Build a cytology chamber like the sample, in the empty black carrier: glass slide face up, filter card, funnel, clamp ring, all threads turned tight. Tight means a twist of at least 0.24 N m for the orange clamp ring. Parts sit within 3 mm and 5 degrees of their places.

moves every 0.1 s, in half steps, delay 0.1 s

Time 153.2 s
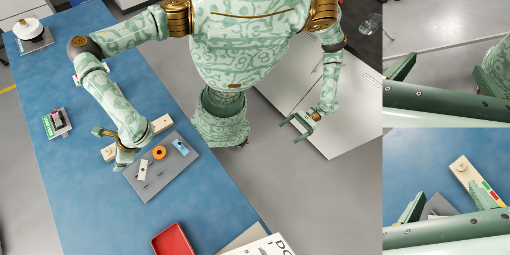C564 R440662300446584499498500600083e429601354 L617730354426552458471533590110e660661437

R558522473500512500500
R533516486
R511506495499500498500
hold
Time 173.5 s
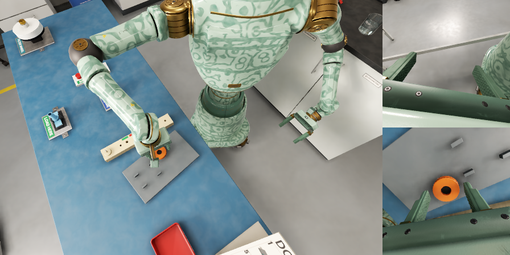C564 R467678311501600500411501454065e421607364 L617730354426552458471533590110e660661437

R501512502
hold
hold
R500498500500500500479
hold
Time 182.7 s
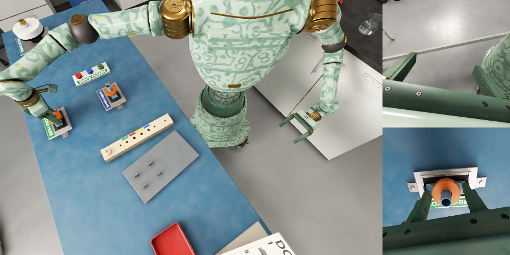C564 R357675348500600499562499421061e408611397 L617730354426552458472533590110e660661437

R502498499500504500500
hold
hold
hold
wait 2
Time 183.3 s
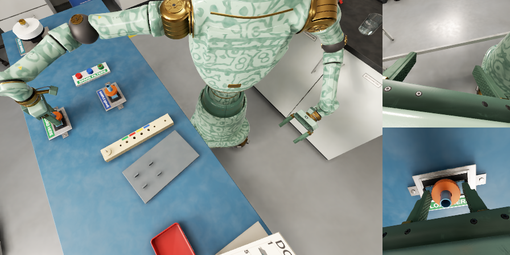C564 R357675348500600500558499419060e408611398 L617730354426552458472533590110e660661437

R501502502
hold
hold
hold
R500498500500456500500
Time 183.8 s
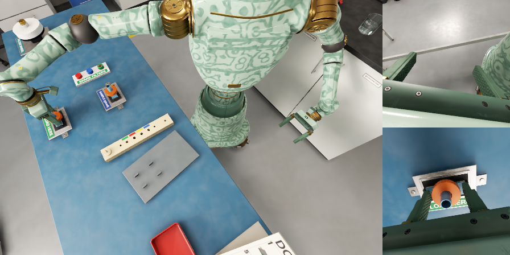C564 R357675348500600500558499419060e408611398 L617730354426552458471533590110e660661437

R500498500499410498500
R500500500499396498500
R500500500500394500500
R500498500500392500500
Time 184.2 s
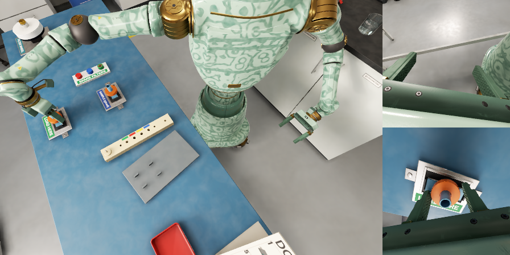C564 R357675348501600500595499467060e408611397 L617730354426552458472533590110e660661437

R500498500500392500500
R498498501498396501500
R499498503498394501500
R501498502498394501500
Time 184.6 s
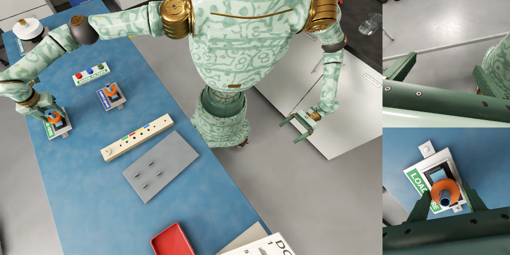C564 R357675348501600500584499554060e408611397 L617730354426552458471533590110e660661437

R500498500500392500500
R500500500500394500500
R500500500497396499500
R498498501497394499500
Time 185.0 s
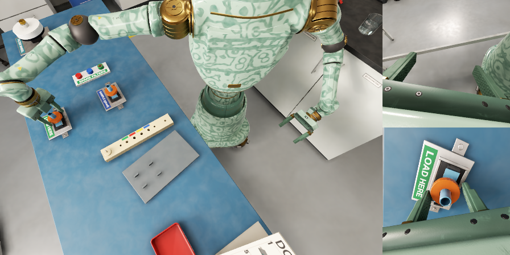C564 R357675348501600500529500596060e408611397 L617730354426552458471533590110e660661437

R498498501500392500500
R500498500500392500500
R500498500498396501500
R500498500498394501500
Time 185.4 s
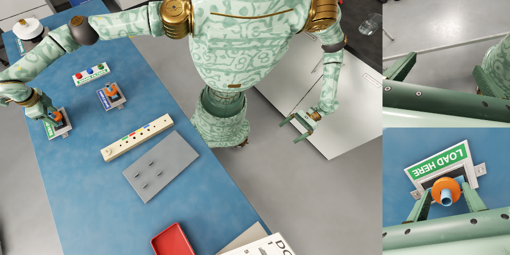C564 R356674348501600500443500582060e408611397 L617730354426552458471533590110e660661437

R500498500498394501500
R500500500499392498500
R498498501499392498500
R500498500498394501500
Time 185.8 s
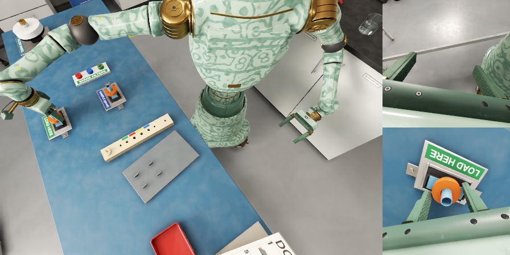C564 R356674348501600500404501526060e408611396 L617730354426552458471533590110e660661437

R500498500498402501500
R500498500500438500500
R500500500
hold
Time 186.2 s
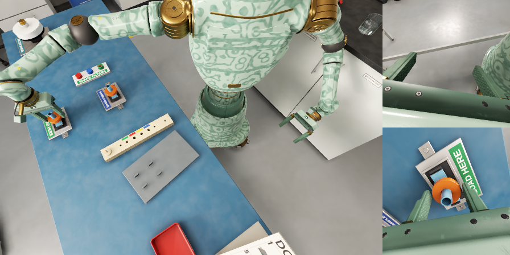C564 R356674348501600500405501469060e408611396 L617730354426552458471533590110e660661437

R499500503500500500484
hold
hold
hold
R500498500500508500500
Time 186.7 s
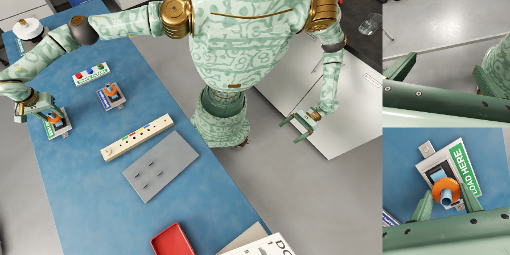C564 R356674348501600500405501469051e408611396 L617730354426552458471533590110e660661437

R500500500500544500504
R502500499500584500500
R501500502500602500500
R501500502500606500500
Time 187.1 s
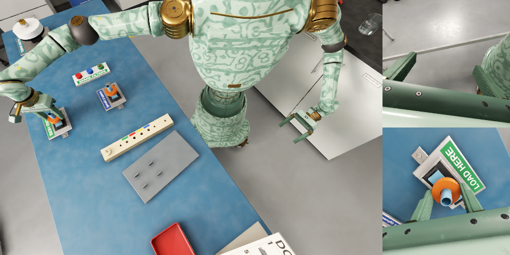C564 R356674348501600500401501511051e408611397 L617730354426552458472533590110e660661437

R501500502502606499500
R500500500502606499500
R500500500502608499500
R500500500503606501500
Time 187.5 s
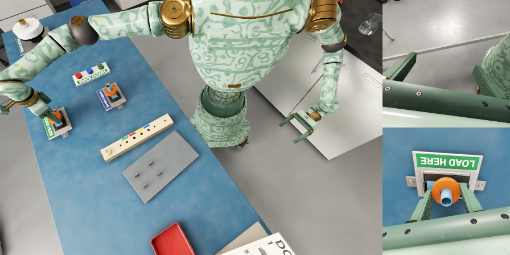C564 R356674348501600500439501579051e408611396 L617730354426552458471533590110e660661437

R501500502503604501500
R501500502501606502500
R501500502502606499500
R501500502502606499500
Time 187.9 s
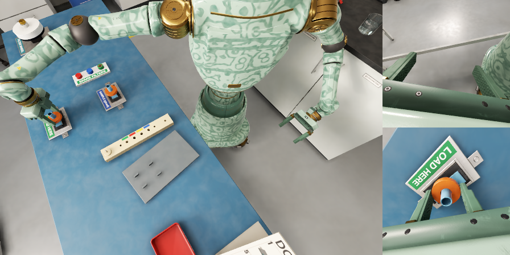C564 R356674347500600500503500600051e408611397 L617730354426552458471533590110e660661437

R500500500502606499500
R501500502502606499500
R501500502502606499500
R501500502502606499500
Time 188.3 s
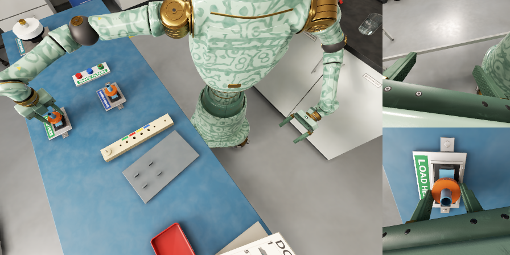C564 R356674347501600500580500560051e408611396 L617730354426552458471533590110e660661437

R501500502502606499500
R501500502502606499500
R501500502502606499500
R501502502502606499500
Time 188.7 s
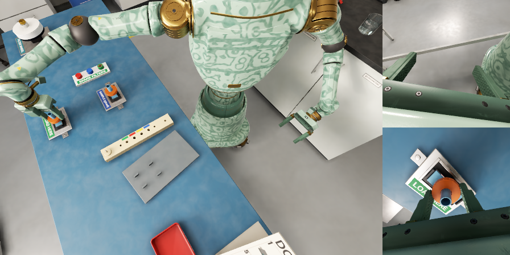C564 R356674347500600500600500495051e408611396 L617730354426552458471533590110e660661437

R501502502500606500500
R503502501500600500510
R503500501499562498508
R501500502499522498500
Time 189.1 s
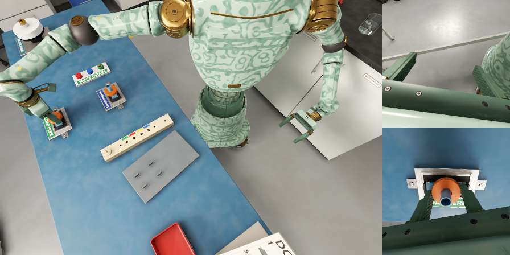C564 R356674348500600500563500422062e408611397 L617730354426552458472533590110e660661437

hold
R500498500500500500500
hold
hold
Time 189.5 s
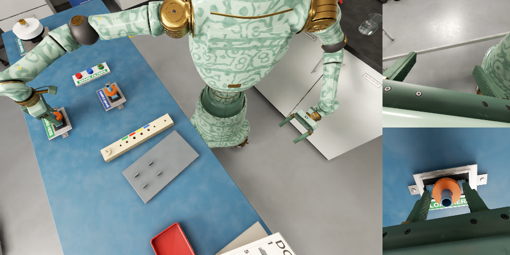C564 R356674348500600500560500420059e408611397 L617730354426552458472533590110e660661437

hold
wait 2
R500500500499456498500
R501500502499412498500
R501500502500398500500
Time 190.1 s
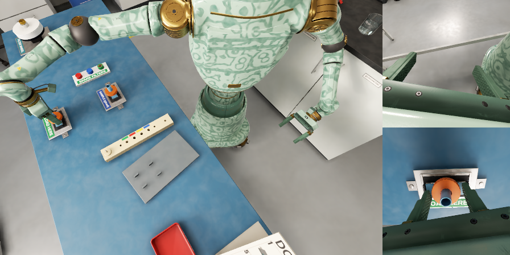C564 R356674348501600500576499435059e408611396 L617730354426552458471533590110e660661437

R500500500498396501500
R500500500497394499500
R500498500498396501500
R500498500498396501500
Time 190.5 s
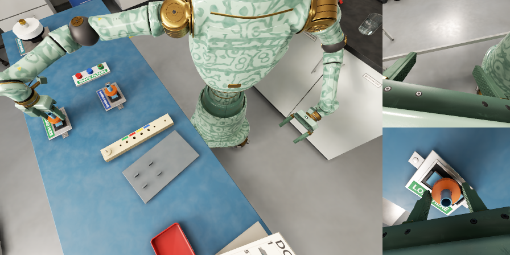C564 R356674348501600500600499508059e408611396 L617730354426552458472533590110e660661437

R501500502498396501500
R500500500500394500500
R500498500500394500500
R500500500497396499500
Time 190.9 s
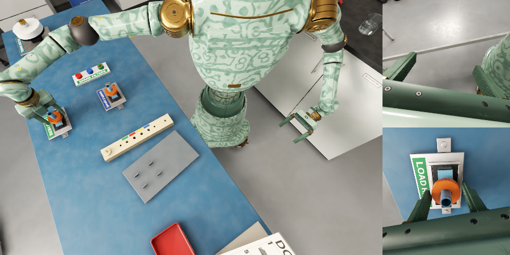C564 R356674347501600500564499577059e408611396 L617730354426552458471533590110e660661437

R501500502498396501500
R500498500498394501500
R500498500498396501500
R500500500498394501500
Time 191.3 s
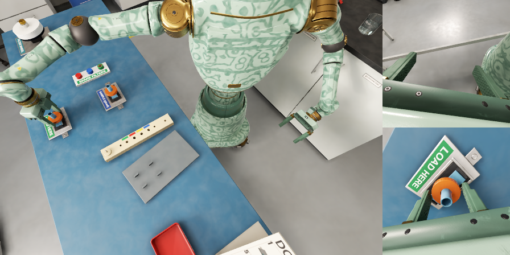C564 R356674347501600500481500598059e408611396 L617730354426552458471533590110e660661437

R498500501498394501500
R500500500499394498500
R500500500499394498500
R500500500498394501500
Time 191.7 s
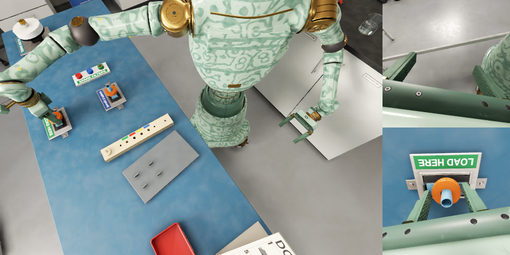C564 R356674347501600500423501564059e408612396 L617730354426552458471533590110e660661437

R501500502498394501500
R501498502498394501500
R500498500497402499500
R500498500499438498500
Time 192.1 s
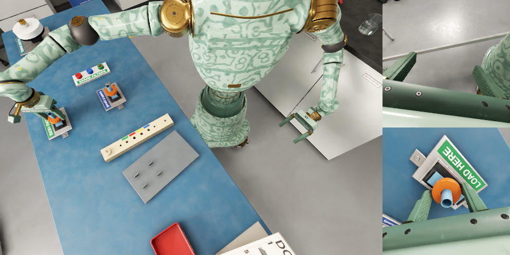C564 R356674347501600500402501482059e408611396 L617730354426552458471533590110e660661437

R500500500500478500500
hold
R501500502500502500485
hold
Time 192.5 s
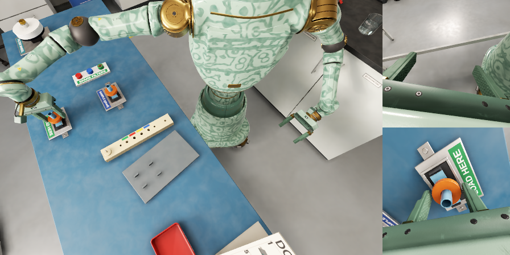C564 R356675347501600500404501472059e408612396 L617730354426552458471533590110e660661437

R500498500500500500500
hold
R501498502500508500490
R501500502500544500490
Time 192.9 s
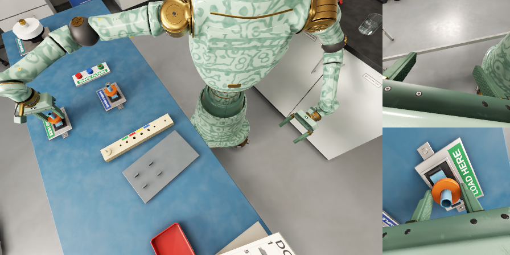C564 R356674347501600500404501473051e408612396 L617730354426552458471533590110e660661437

R501500502502584499490
R501498502502602499500
R501498502503606501500
R501498502503606501500
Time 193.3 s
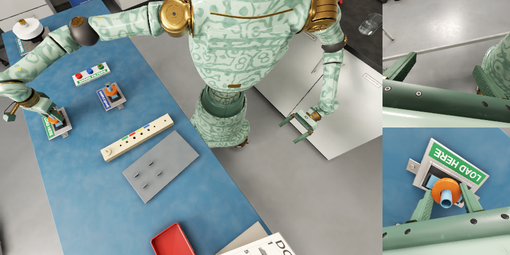C564 R356675347501600500406501533051e408612396 L617730354426552458472533590110e660661437

R501500502502606499500
R501500502502606499500
R501500502502608499500
R501498502503606501500
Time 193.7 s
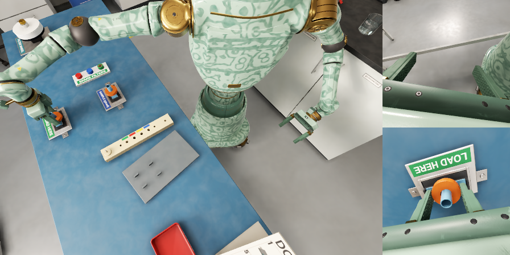C564 R356675347501600499458501591051e408612396 L617730354426552458472533590110e660661437

R501498502503604501500
R501500502502606499500
R501500502502606499500
R501500502502608499500
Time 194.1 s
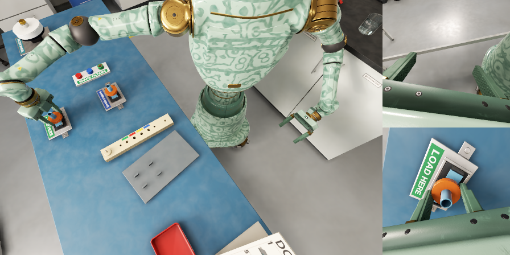C564 R356675347501600499535500594051e408611396 L617730354426552458471533590110e660661437

R503500501502606499500
R503500501504606498500
R503500501504604498500
R503500501502606499500
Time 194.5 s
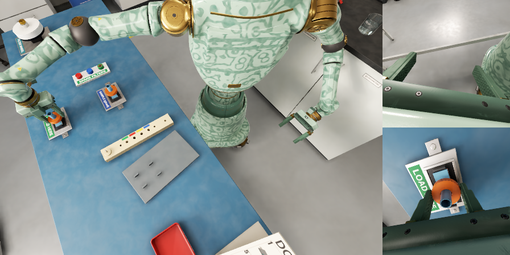C564 R356675347501600500592499540051e408612396 L617730354426552458472533590110e660661437

R503500501502606499500
R501500502502606499500
R503500501502606499500
R503500501499606498500
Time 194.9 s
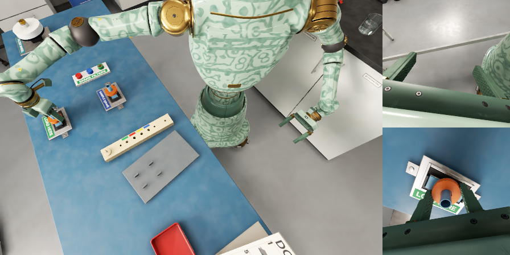C564 R356675347500600500593500463051e408612396 L617730354426552458471533590110e660661437

R503500501499600498500
R501498502500564500500
hold
R500498500500506500500
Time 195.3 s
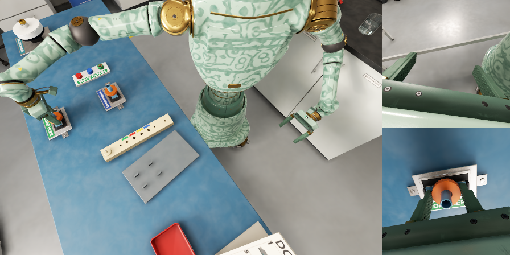C564 R356675347501600500558499419052e408612397 L617730354426552458471533590110e660661437

hold
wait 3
R498498501
R498496501
hold
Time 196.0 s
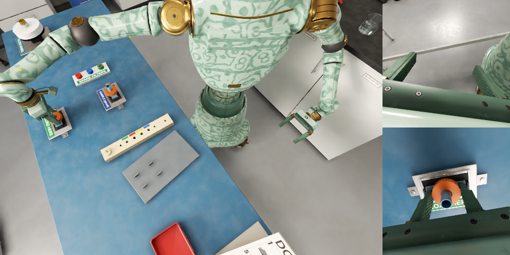C564 R356675347501600500558499419051e408612396 L617730354426552458471533590110e660661437

hold
R498496501500502500515
hold
hold
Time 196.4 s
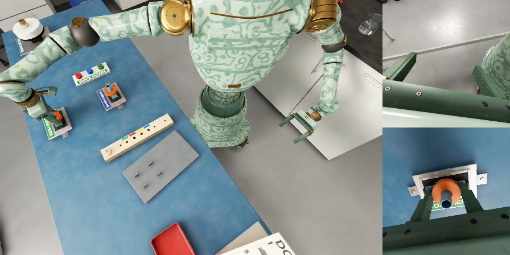C564 R356674347501600500558499419051e408612396 L617730354426552458471533590110e660661437

hold
hold
hold
R500498500
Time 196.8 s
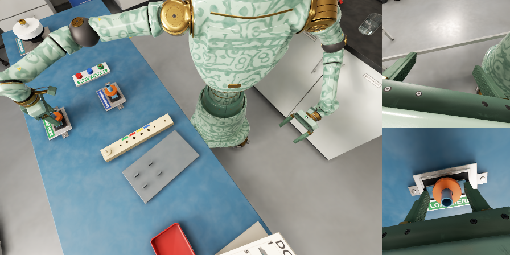C564 R356674348501600500557499418066e408612396 L617730354426552458472533590110e660661437

R500488500
R501476502
R501460502
R503448501500498500500
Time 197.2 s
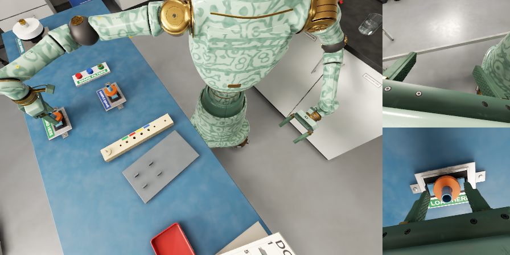C564 R356669348501600500557500418066e408611397 L617730354426552458472533590110e660661437

R510436504500490500500
R522428510500480500500
R532430515500472500500
R538438519499466498500
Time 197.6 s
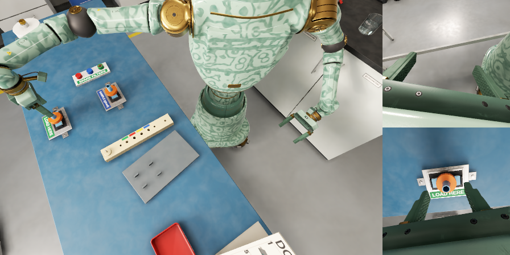C564 R359656349500600500565500424066e408606401 L617730354426552458472533590110e660661437

R540450518499466498500
R536464518499468498500
R522480510499480498500
hold
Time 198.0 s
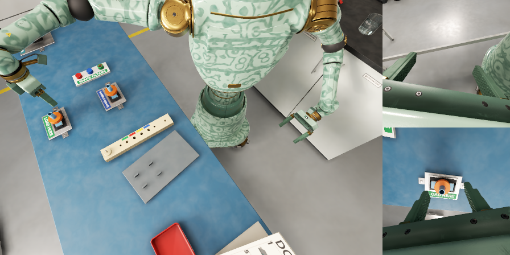C564 R367647353501600500582499443066e409597411 L617730354426552458471533590110e660661437

hold
hold
hold
hold
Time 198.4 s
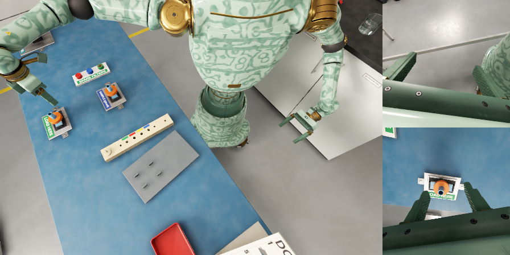C564 R367647353501600500582499443066e409597411 L617730354426552458471533590110e660661437

hold
hold
hold
hold
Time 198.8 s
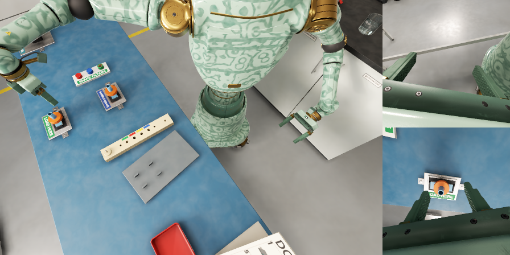C564 R367647353501600500582499443066e409597411 L617730354426552458471533590110e660661437

hold
hold
hold
hold
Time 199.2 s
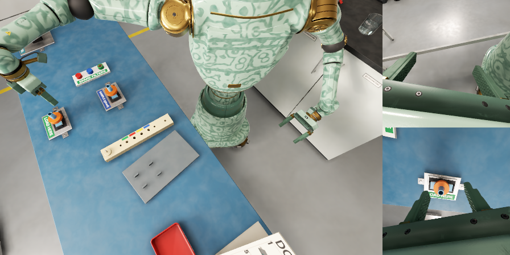C564 R367647353501600500582499443066e409597411 L617730354426552458472533590110e660661437

done
